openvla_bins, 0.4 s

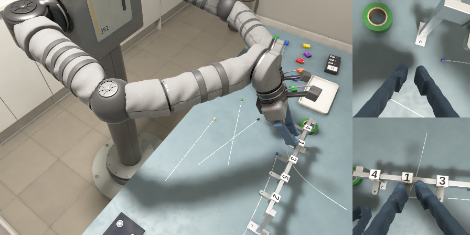R 319 53 707, 52 67 52, -35 73 -59, 14. L 345 5 866, 33 77 54, -49 63 -60, 12. Camera 750, 0 -63 -78

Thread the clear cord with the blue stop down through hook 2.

118 113 122 125 136 109 29 128 128 128 128 128 128 25
